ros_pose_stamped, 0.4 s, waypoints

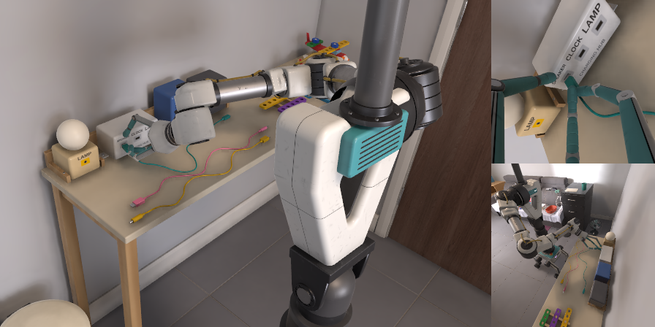R 677 -7 54, 80 10 -59, -58 -8 -81, 18, tips 0 -35 199, 0 9 198, -1 -1 197. Base. Camera -318 578 831, 56 -59 -58, -68 -73 8
pose: {position: {x: 0.6766, y: -0.0067, z: 0.0536}, orientation: {x: -0.671, y: 0.586, z: -0.301, w: 0.341}}
gripper: {position: 0.0179}
thumb: {thumb_x: 0.0000, thumb_y: -0.0355, thumb_z: 0.1994}
index: {index_x: -0.0004, index_y: 0.0093, index_z: 0.1981}
middle: {middle_x: -0.0009, middle_y: -0.0008, middle_z: 0.1971}
base: {forward: 0.0000, left: 0.0000, turn_left: 0.000}

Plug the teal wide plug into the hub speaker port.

pose: {position: {x: 0.6771, y: -0.0068, z: 0.0612}, orientation: {x: -0.669, y: 0.587, z: -0.303, w: 0.341}}
gripper: {position: 0.0190}
thumb: {thumb_x: 0.0000, thumb_y: -0.0180, thumb_z: 0.1995}
index: {index_x: 0.0115, index_y: 0.0073, index_z: 0.1999}
middle: {middle_x: -0.0124, middle_y: 0.0070, middle_z: 0.1995}
base: {forward: -0.0002, left: 0.0000, turn_left: 0.000}
